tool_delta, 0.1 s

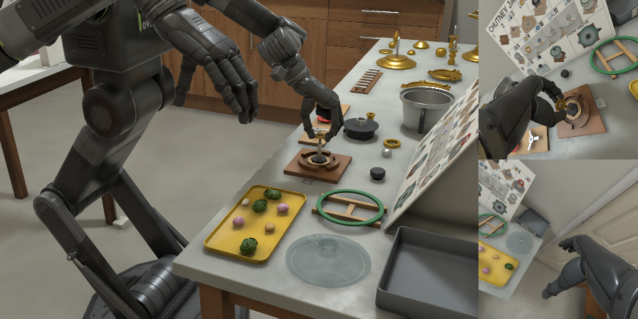R -43 265 693, 0 100 0, 90 0 -44, 96, tips 15 -12 123, 21 106 124, 4 106 125, -13 107 122, -28 104 102. L 175 497 1091, 0 100 0, -97 0 23, 21, tips 15 -29 124, 24 -65 125, 6 -65 125, -10 -42 56, -22 -42 51. Base. Camera 584, -1 46 89, 100 3 0

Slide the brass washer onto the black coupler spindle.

R500500500500500500500 L500499512500500500486t501494498i499504499m500504499r500500500l500500500 B500500500
